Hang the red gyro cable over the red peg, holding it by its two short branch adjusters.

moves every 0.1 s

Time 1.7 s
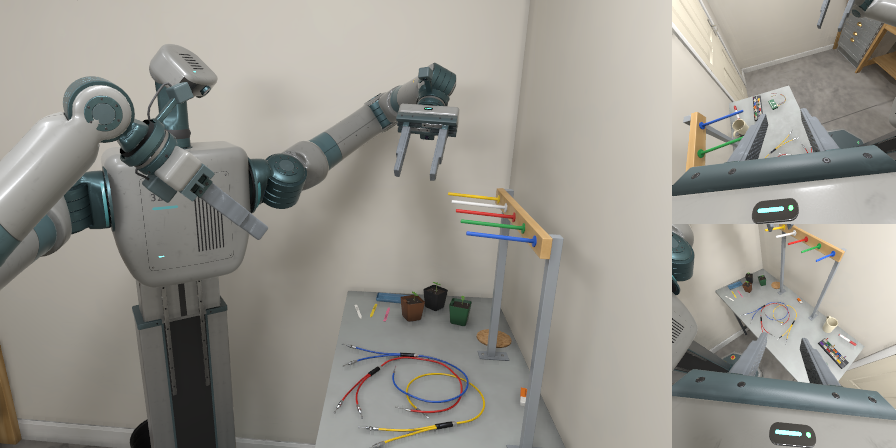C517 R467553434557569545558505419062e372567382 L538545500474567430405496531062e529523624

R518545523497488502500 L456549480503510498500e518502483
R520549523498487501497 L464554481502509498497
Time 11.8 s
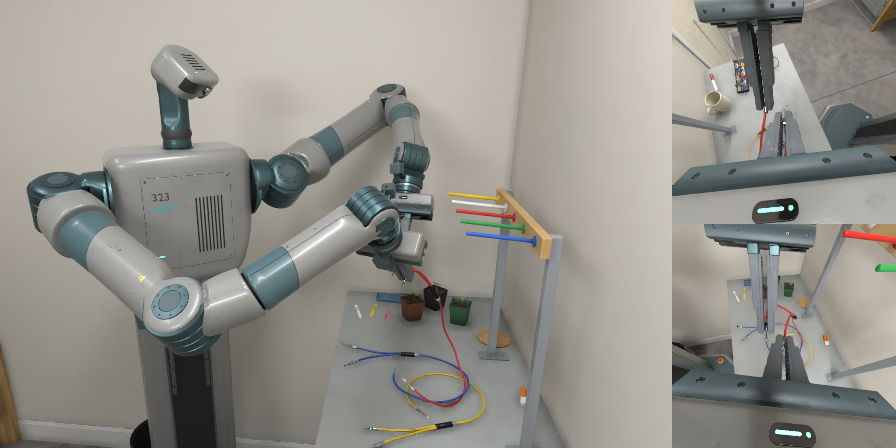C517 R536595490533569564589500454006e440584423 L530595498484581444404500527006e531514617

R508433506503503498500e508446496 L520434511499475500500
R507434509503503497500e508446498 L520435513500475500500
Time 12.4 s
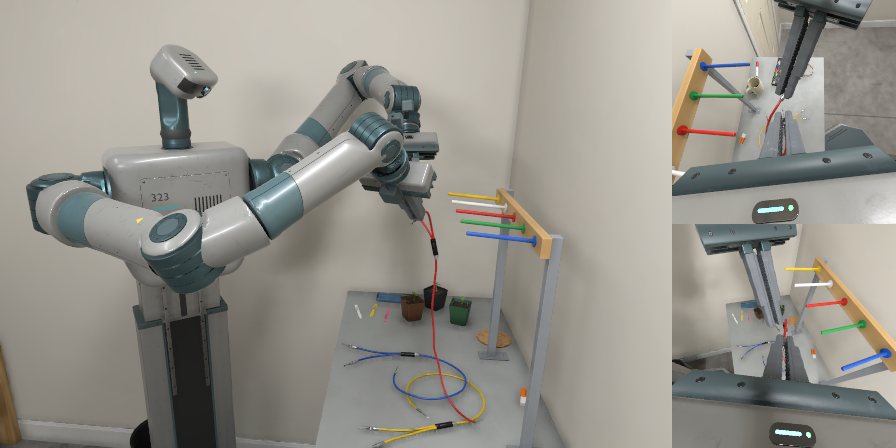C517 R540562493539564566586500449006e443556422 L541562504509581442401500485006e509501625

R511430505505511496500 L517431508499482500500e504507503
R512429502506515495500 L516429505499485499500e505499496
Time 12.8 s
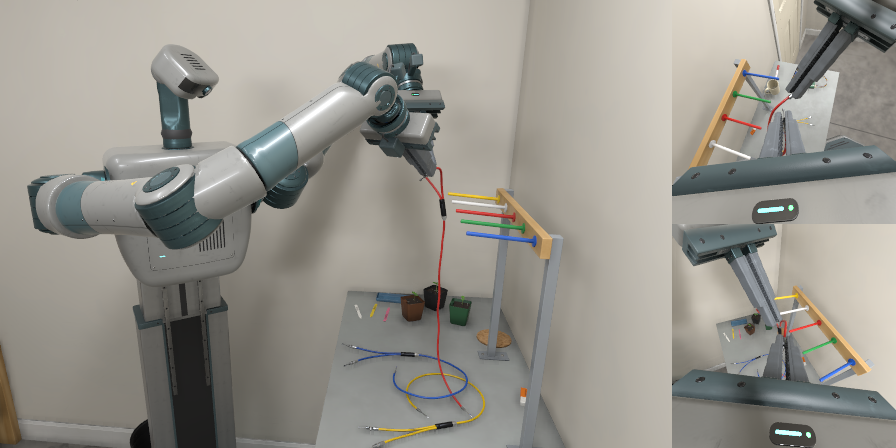C517 R545542495549560564579500439006e441540423 L546542507519581444405500468006e510501625

R518431498508518492500 L517432499497489499500e511490485
R524437498508516491500 L523438499496490498500e509488484
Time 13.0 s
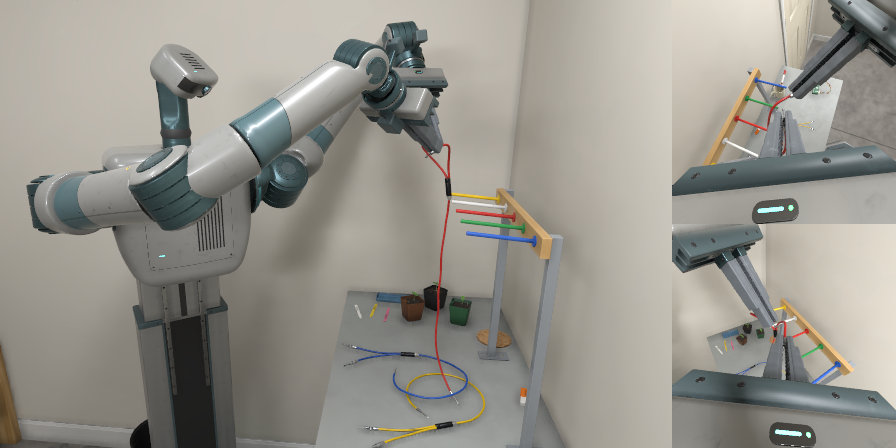C517 R547530494558556560572500431006e441533424 L549531507523580444408500462006e511499623

R530442497509514490500e501470515 L529444499495491498500
R532449496508512489500e502474515 L531451499495492497500
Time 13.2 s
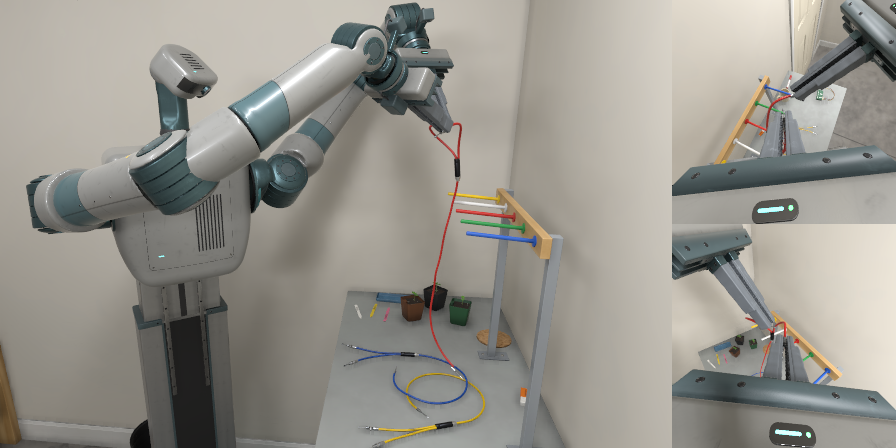C517 R553518494567549556565500424006e441528427 L554518507528578444410500456006e512497620

R530456496508510489500e503482514 L530457498495493497500
R524465496506508490500 L523466498496495497500
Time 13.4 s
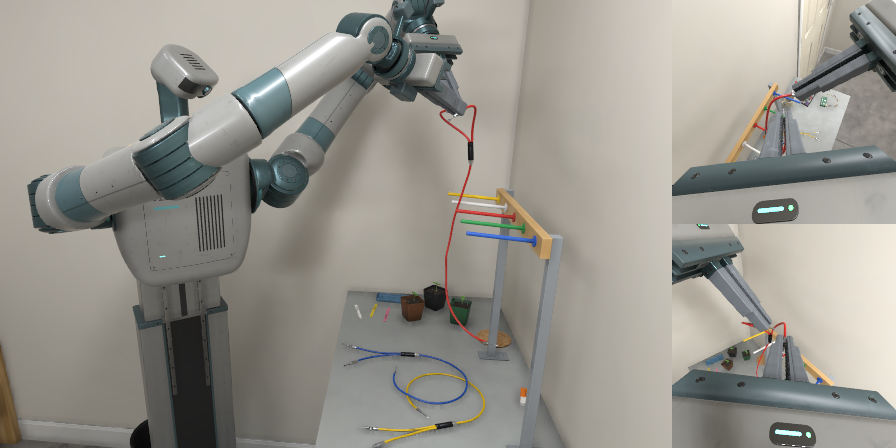C517 R559510493573542554560500420006e441524429 L560511506531576443412500452006e512494618

R517475497504505493500 L516475499497496498500e507496491
R510485498503503495500 L509484500e508500494
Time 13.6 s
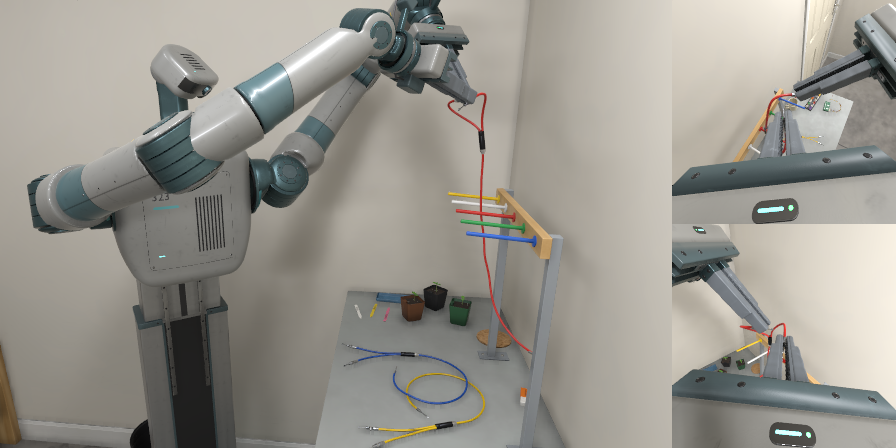C517 R562506493576537553557500418006e442523431 L563506506533574442413500450006e512493616

R504492500 Le507502496
hold
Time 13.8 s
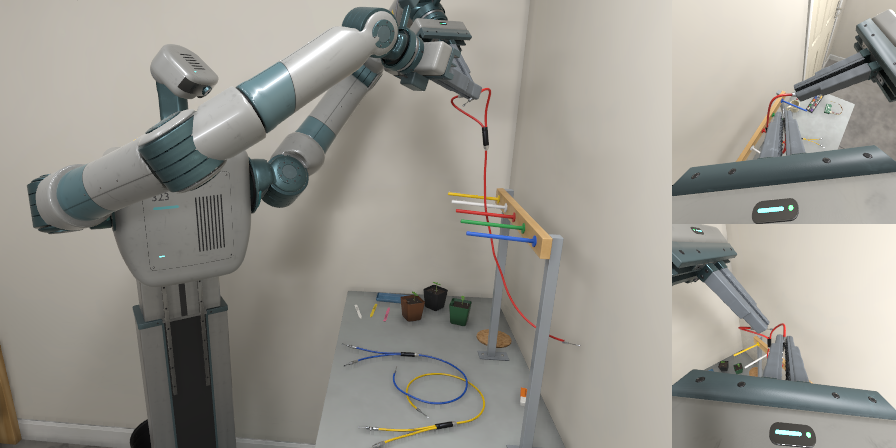C517 R564504492577535553556500417006e442523431 L565504506534574442414500449006e513493616

R498498501500501499500
hold
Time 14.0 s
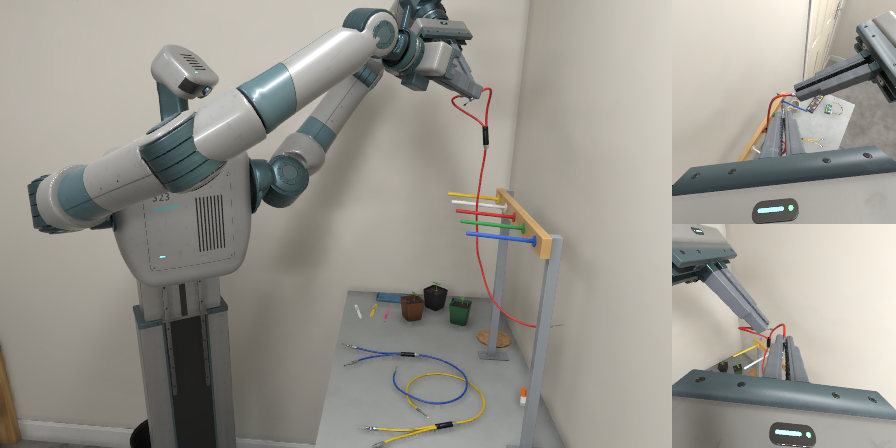C517 R564504492578535553556500417006e442523431 L565504506534574442414500449006e513493616

hold
hold
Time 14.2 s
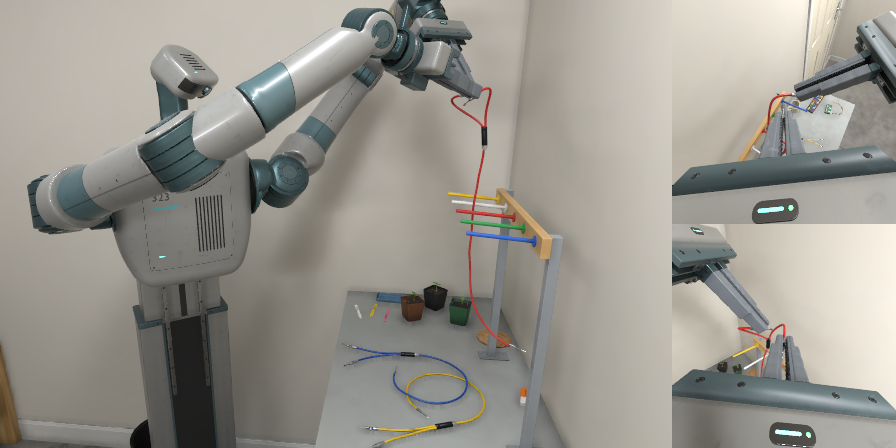C517 R564504492578535552556500417006e442523431 L565504506534574442414500449006e513493616

hold
hold
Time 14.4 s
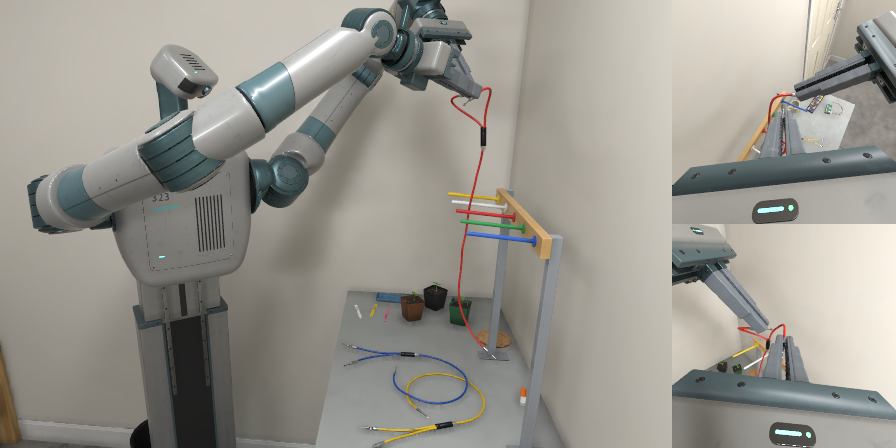C517 R564504492578535552556500417006e442523431 L565504506534574442414500449006e513493616

L498499500
R497498500
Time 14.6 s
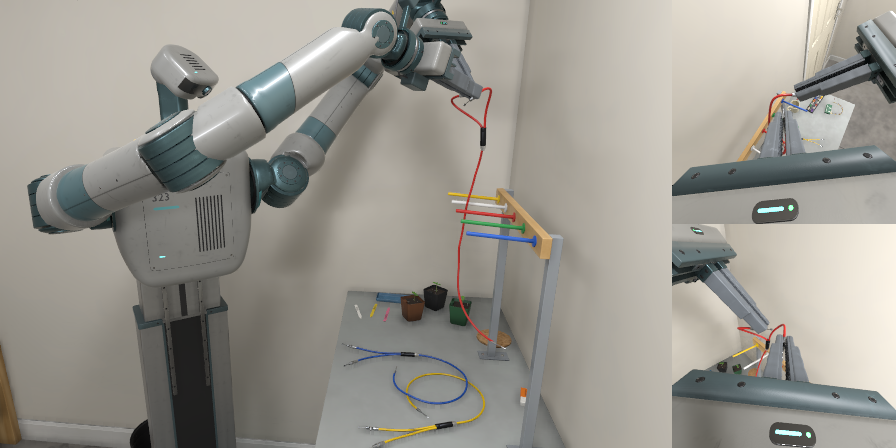C517 R564504492578535552556500417006e442523431 L565504506534574442414500449006e513493616

hold
hold
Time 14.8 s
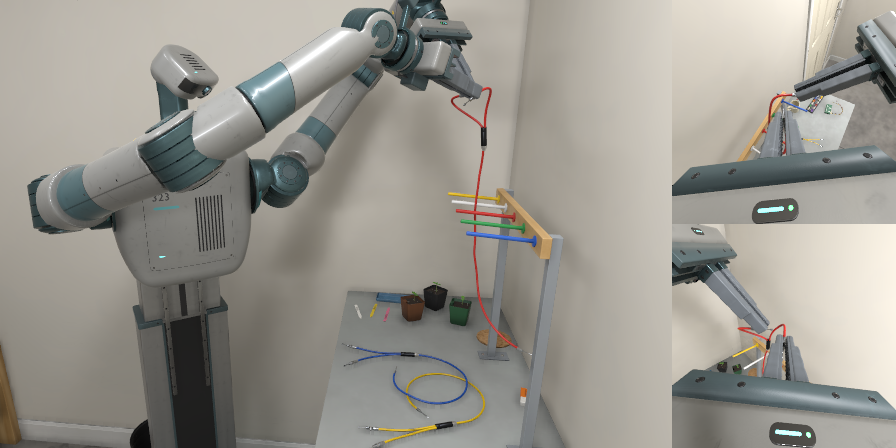C517 R564504492578535552556500417006e442523431 L565504506534574442414500449006e513493616

hold
hold
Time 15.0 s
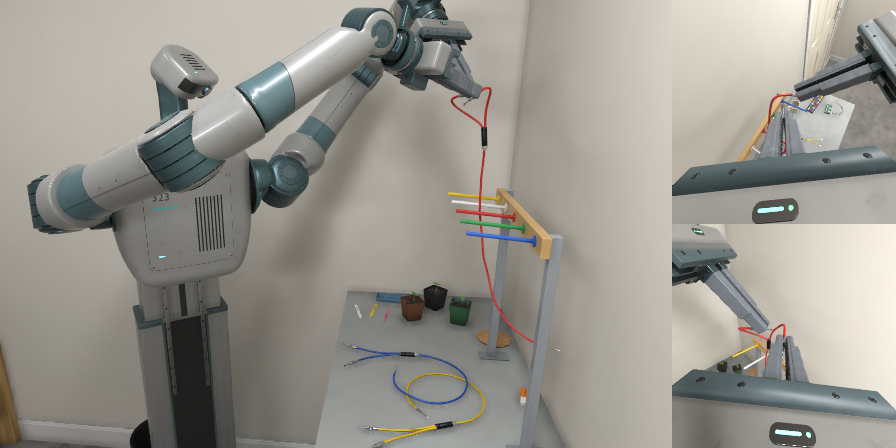C517 R564504492578535552556500417006e442523431 L565504506534574442414500449006e513493616

hold
hold
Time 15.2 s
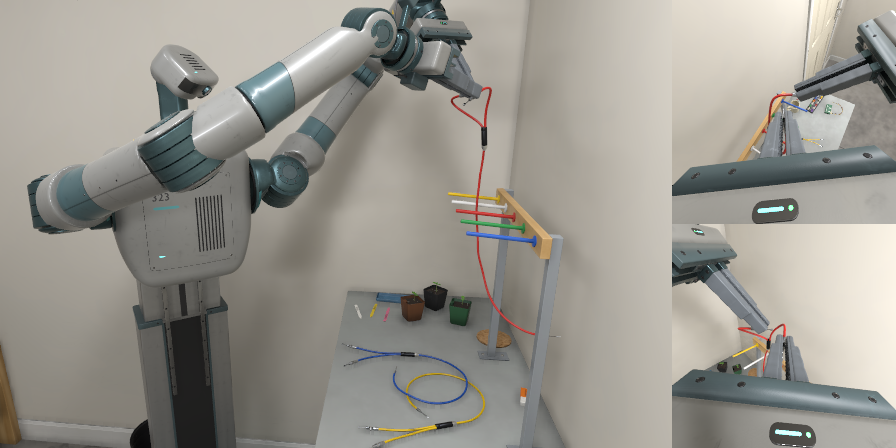C517 R564504492578535552556500417006e442523431 L565504506534574442414500449006e513493616

hold
hold
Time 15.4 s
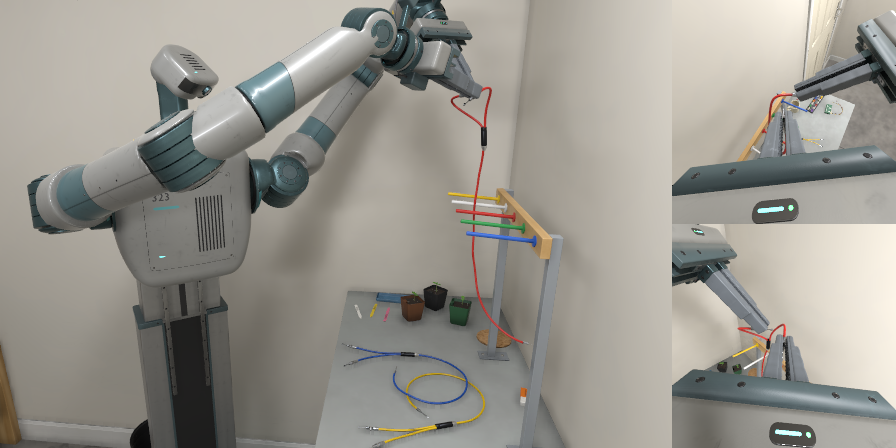C517 R564504492578535552556500417006e442523431 L565504506534574442414500449006e513493616

hold
hold
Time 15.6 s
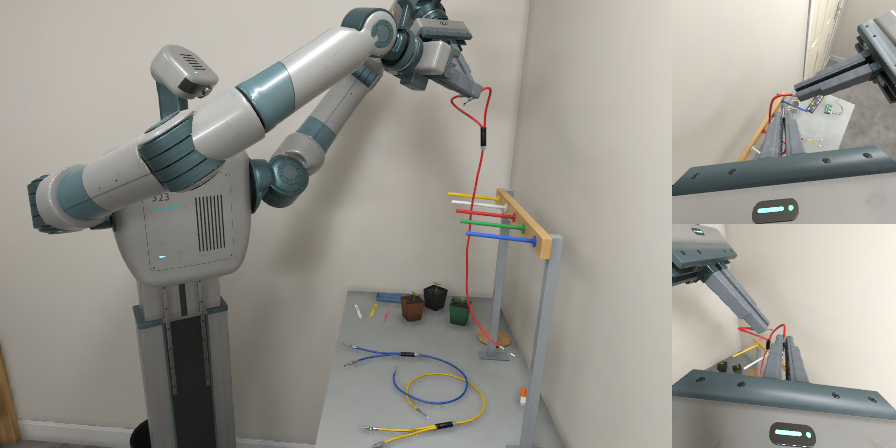C517 R564504492578535552556500417006e442523431 L565504506534574442414500449006e513493616

hold
hold
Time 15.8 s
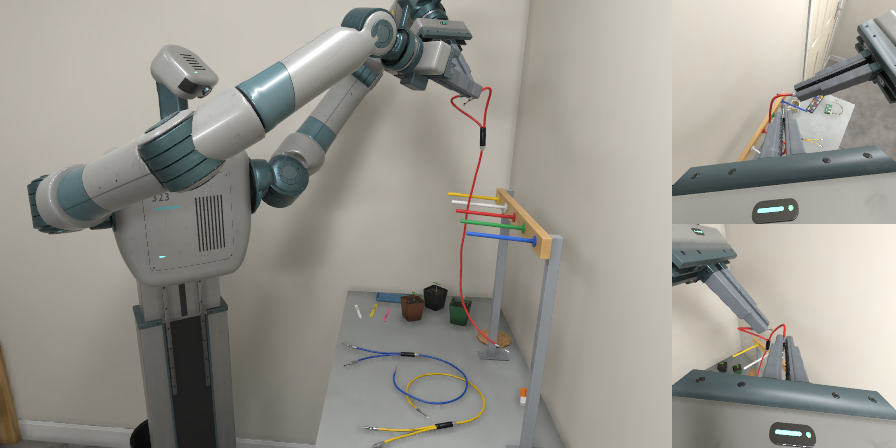C517 R564504492578535552556500417006e442523431 L565504506534574442414500449006e513493616

hold
hold
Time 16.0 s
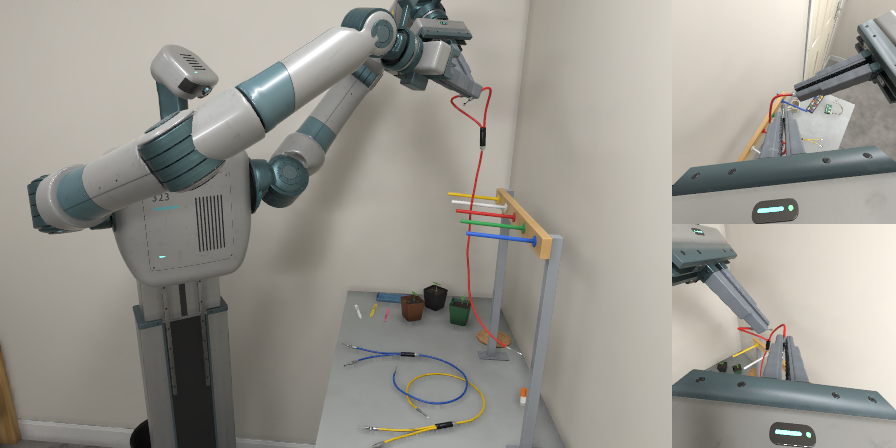C517 R564504492578535552556500417006e442523431 L565504506534574442414500449006e513493616

hold
hold
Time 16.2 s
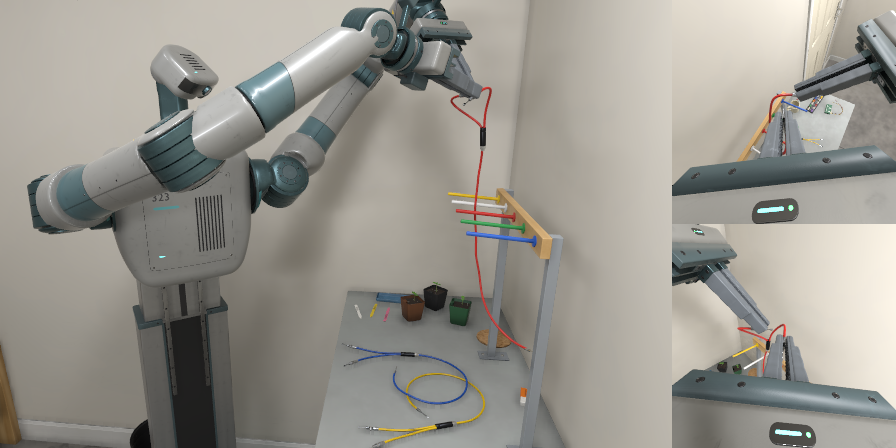C517 R564504492578535552556500417006e442523431 L565504506534574442414500449006e513493616

hold
hold
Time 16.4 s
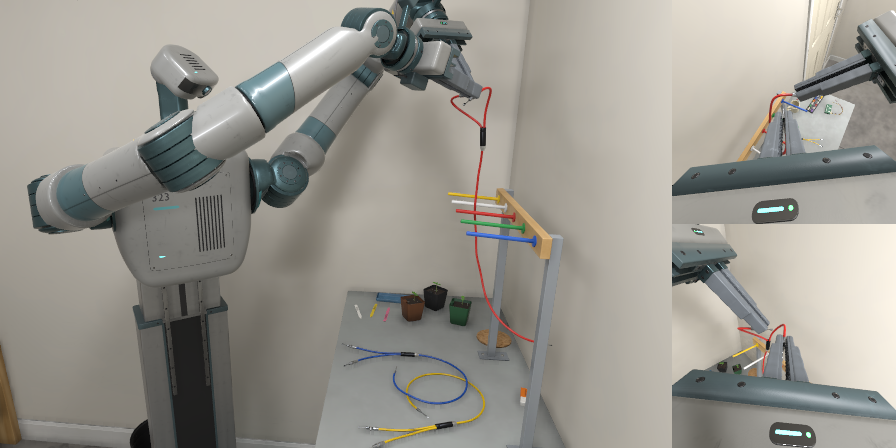C517 R564504492578535552556500417006e442523431 L565504506534574442414500449006e513493616

hold
hold
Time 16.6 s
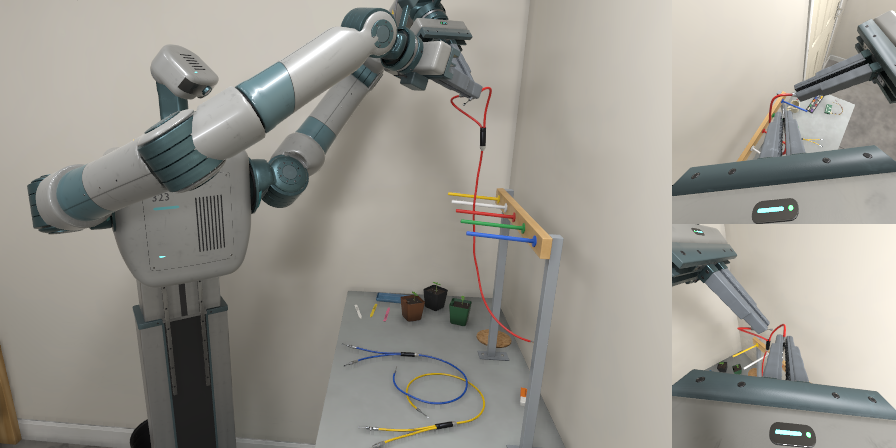C517 R564504492578535552556500417006e442523431 L565504506534574442414500449006e513493616

hold
hold
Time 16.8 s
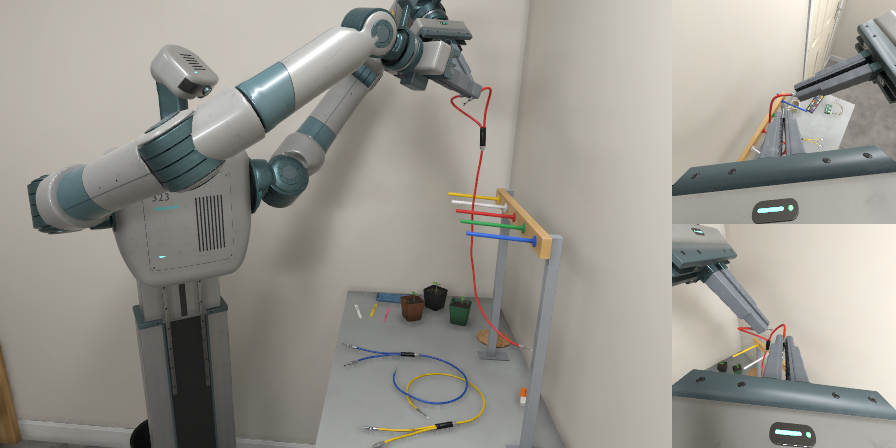C517 R564504492578535552556500417006e442523431 L565504506534574442414500449006e513493616

hold
hold
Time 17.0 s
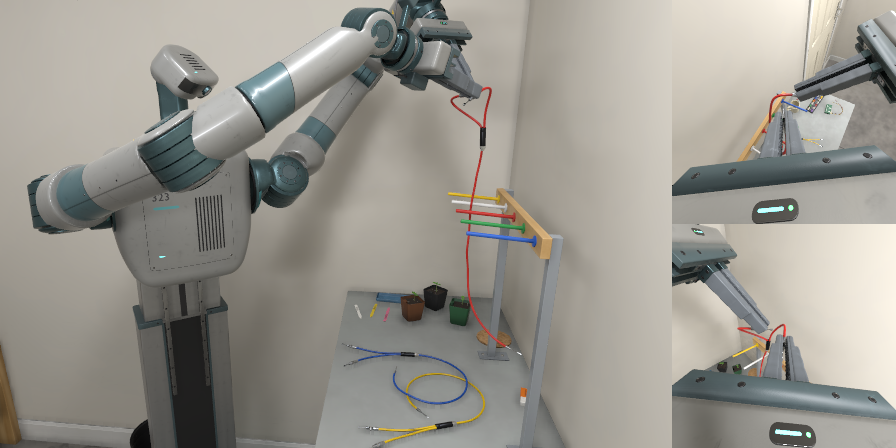C517 R564504492578535552556500417006e442523431 L565504506534574442414500449006e513493616

hold
hold
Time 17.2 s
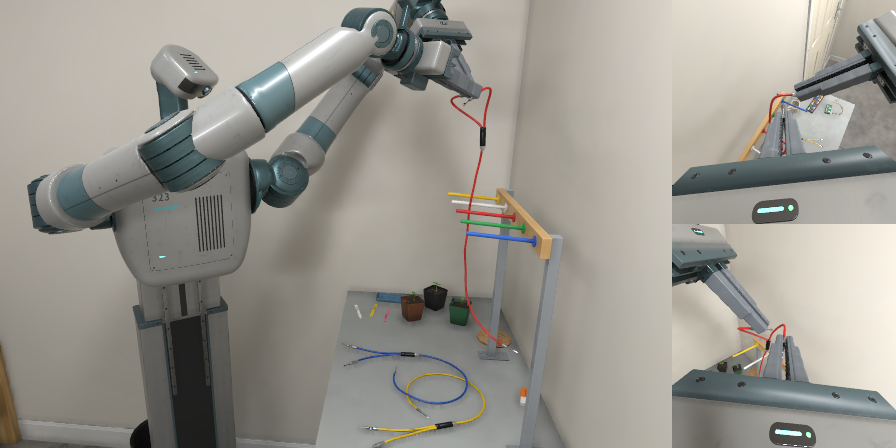C517 R564504492578535552556500417006e442523431 L565504506534574442414500449006e513493616

hold
hold
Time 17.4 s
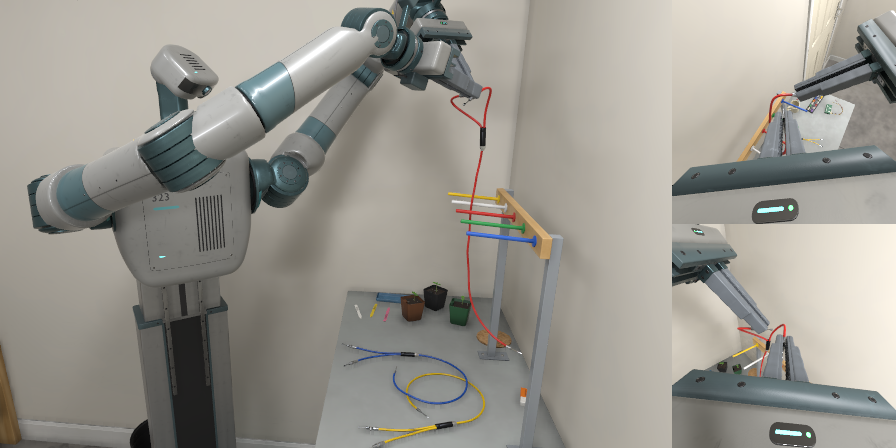C517 R564504492578535552556500417006e442523431 L565504506534574442414500449006e513493616

hold
hold
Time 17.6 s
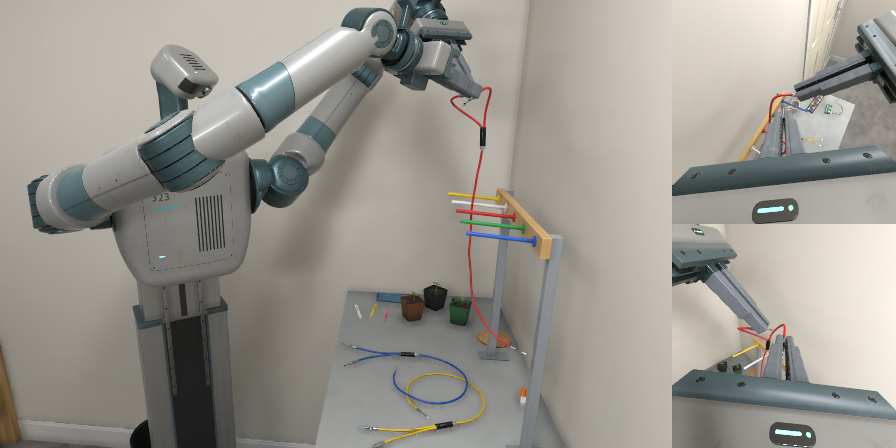C517 R564504492578535552556500417006e442523431 L565504506534574442414500449006e513493616

hold
hold
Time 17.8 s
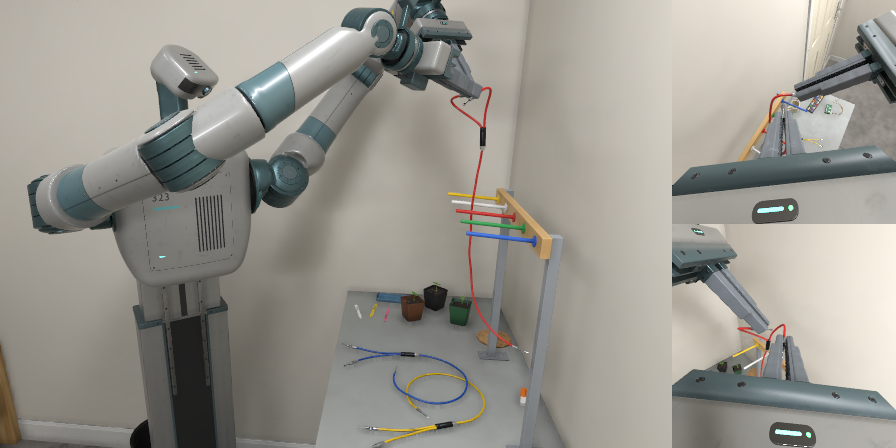C517 R564504492578535552556500417006e442523431 L565504506534574442414500449006e513493616

hold
hold
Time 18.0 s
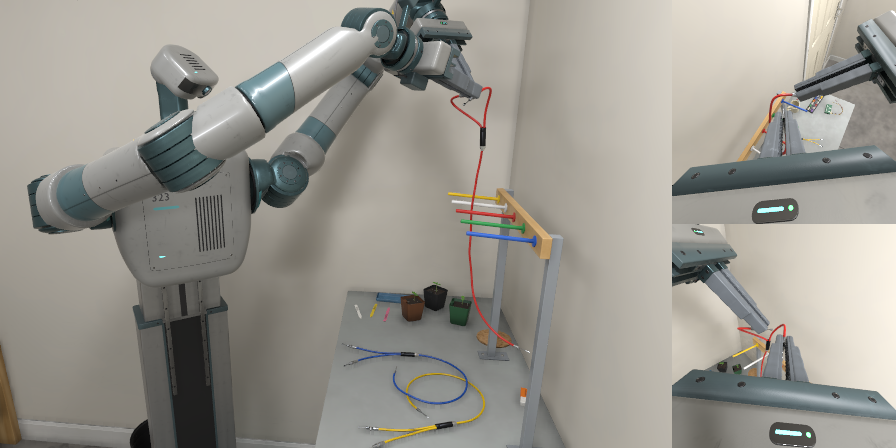C517 R564504492578535552556500417006e442523431 L565504506534574442414500449006e513493616

hold
hold
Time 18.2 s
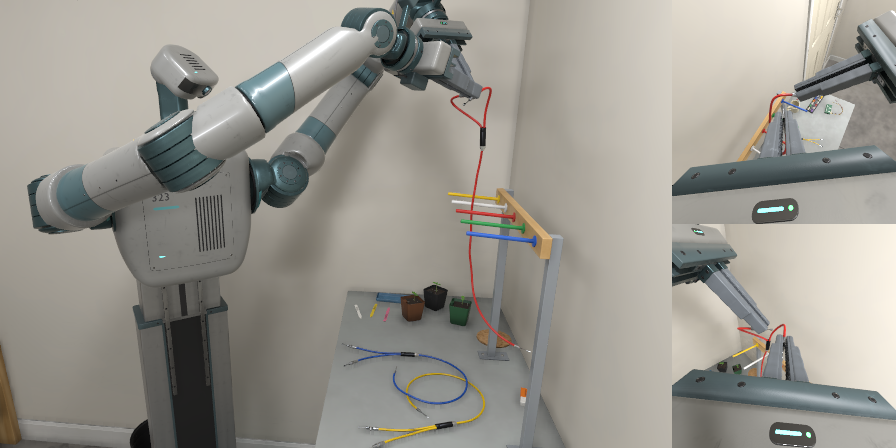C517 R564504492578535552556500417006e442523431 L565504506534574442414500449006e513493616

hold
hold
hold
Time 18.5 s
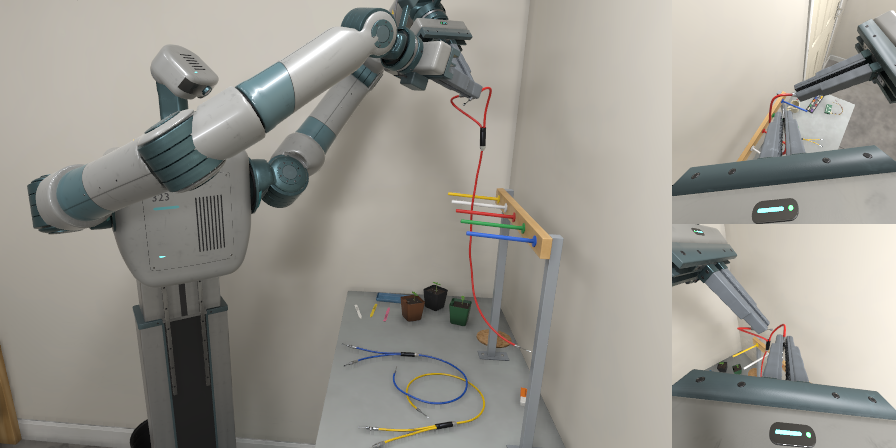C517 R564504492578535552556500417006e442523431 L565504506534574442414500449006e513493616

R498499500500500500500 L498499500
R498499495500499500500 L498499495500500499500
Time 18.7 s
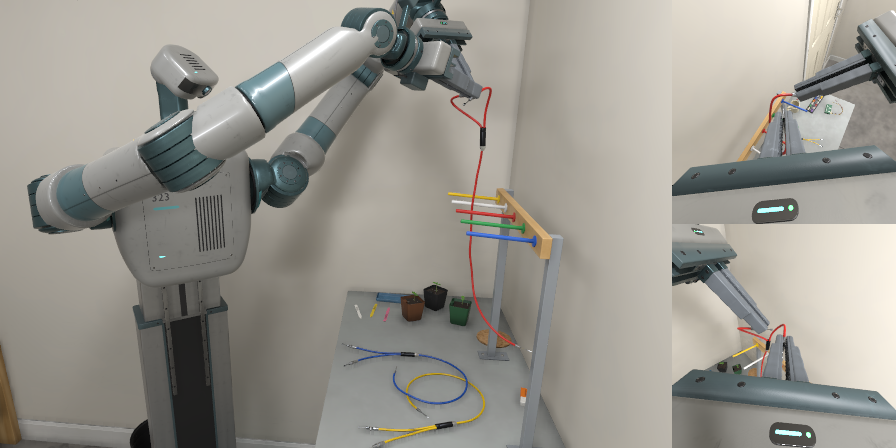C517 R564504492578535552556500417006e442523431 L565504506534574442414500449006e513493615

R498500488 L498500488499499498500
R497501474501497500500 L498501475497498497500
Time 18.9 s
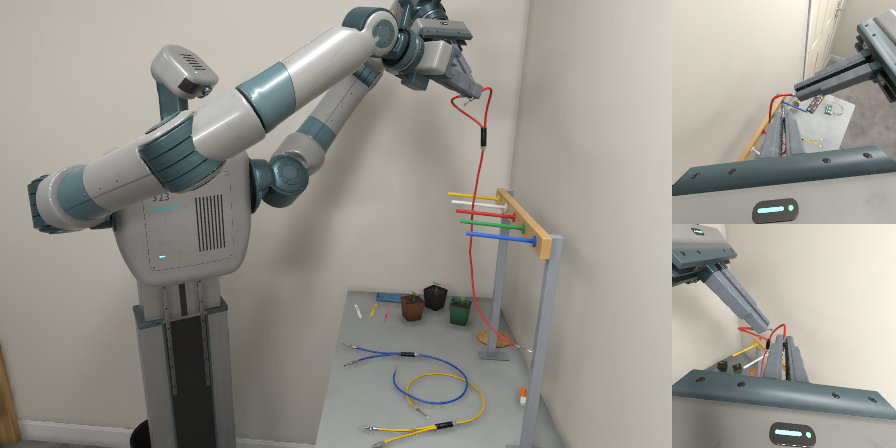C517 R564504492578535552556500417006e442523431 L565505505535574442414500449006e513492615

R496503461500495500500 L497504462495498497500
R492508450499495502500 L494509452494500497500
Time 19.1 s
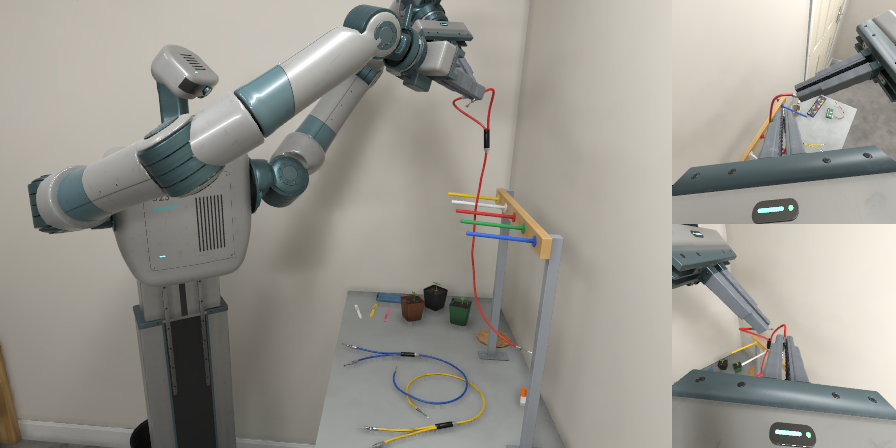C517 R564504485576535554558500419006e442525430 L565505499537572441415501448006e513490612

R489515445498495504500 L490515446493504497500
R483524447496497506500 L483524447494510497500
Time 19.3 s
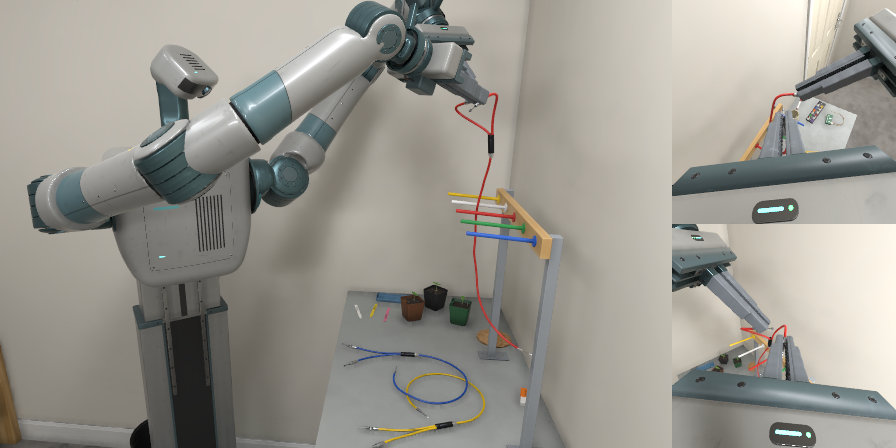C517 R563507476574537556561500420006e441527428 L564507490538569438414501448006e515488609

R477532452494498508500 L476532451495515498500
R469539460492498510500 L468539459497519499500
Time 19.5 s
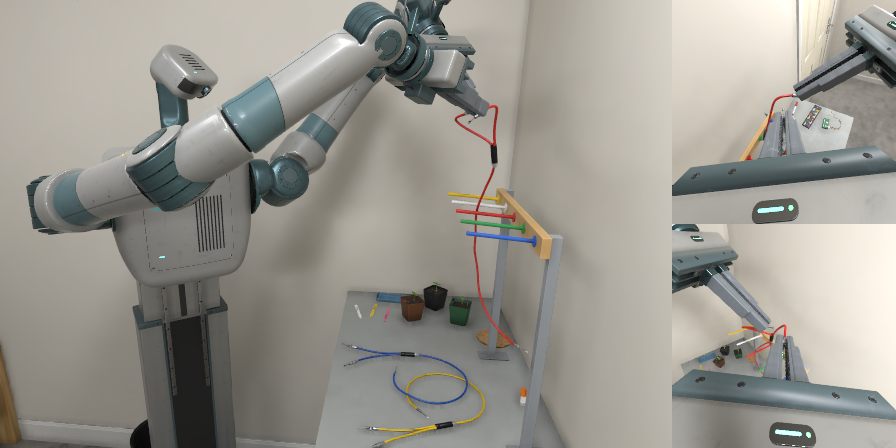C517 R560512467572541556562500421006e439528424 L561513481534567434411501455006e518488606

R463543468491497511500 L461543466499522500500
R456546477491495511500 L454545476500522500500
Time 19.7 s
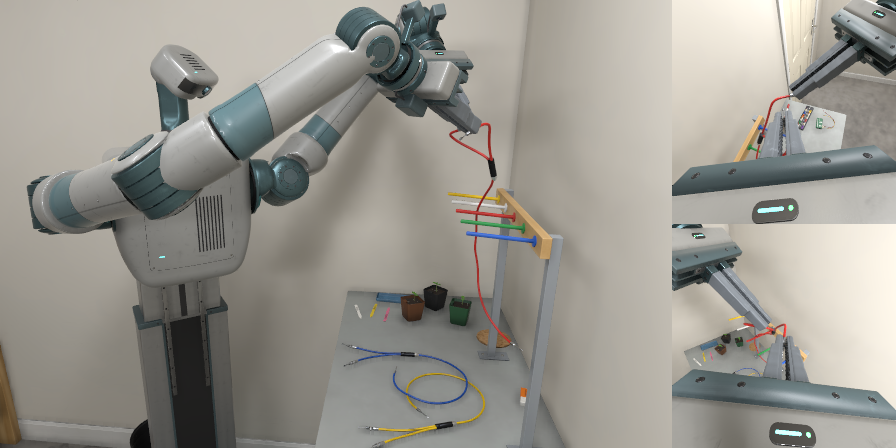C517 R556517462569546555562500422006e436530419 L558518476529566431407501462006e524492605

R451547486492492510500 L449546485501522501500
R447549494492491509500 L445547493502521501500
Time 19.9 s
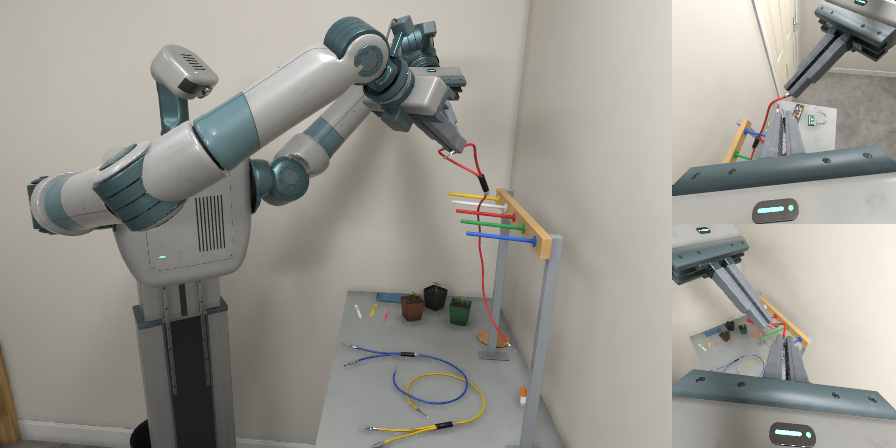C517 R549525458565553554564500423006e431533414 L551526472520566428403501474006e529496604

R446550500493490508500 L445549499502520501500
R450553504493492508500 L449552503503519501500
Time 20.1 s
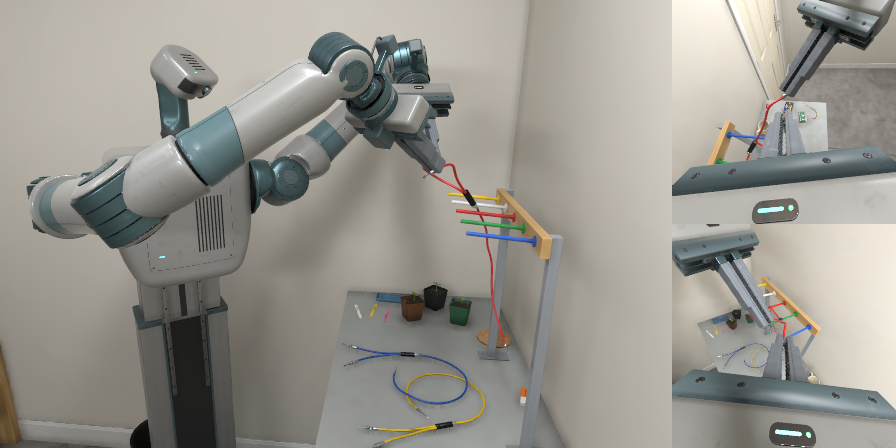C517 R541533457560558555568500427006e427538408 L542534471511567427401501486006e532501605

R455556507494494507500 L454556507503519500500
R463559510495496506500 L462559509504518500500
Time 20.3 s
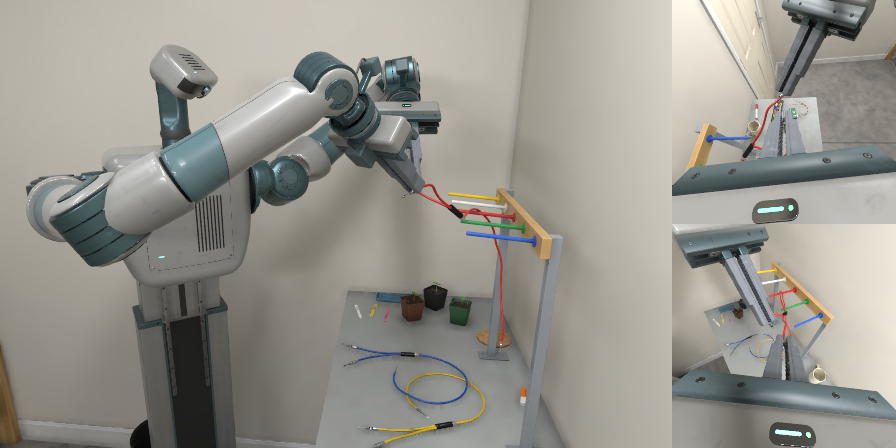C517 R531544458554564555571499430006e422542404 L532545471501569427400501499006e536506605

R470563512496498505500 L469563511505517500500
R478565513497498504500 L477565512507515500500
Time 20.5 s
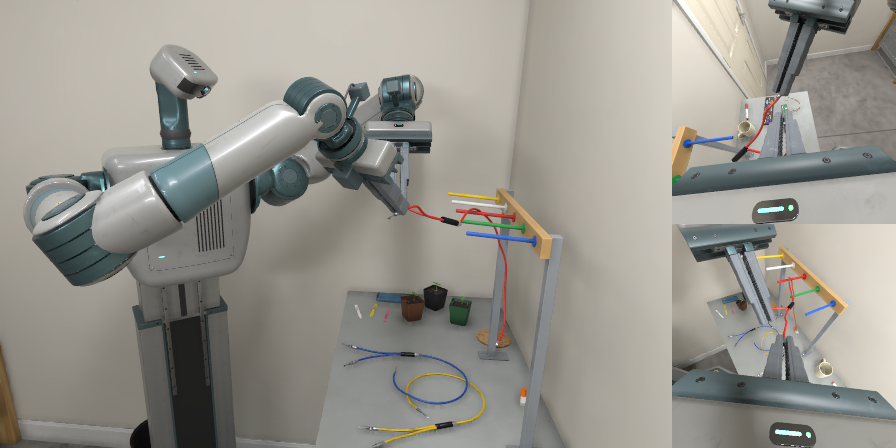C517 R526555459552567554572500431006e419548400 L526555473494570429400501509006e541513605

R485567514498498503500 L484567513508514499500
R493567514498497502500 L492568513509512498500e521530490
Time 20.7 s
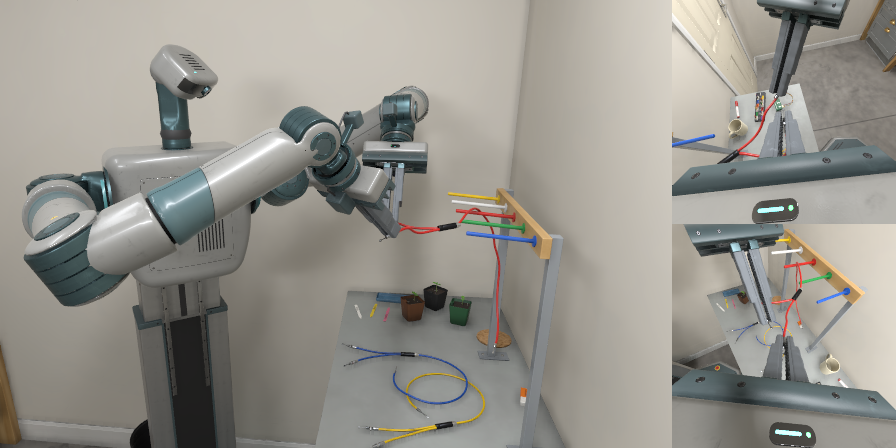C517 R524566461550568553573500432006e417554399 L524566474488573433402500517006e545519604

R499568515498496502500 L498569512509511498500e519527489
R505567515 L505569513509507498500e515522490
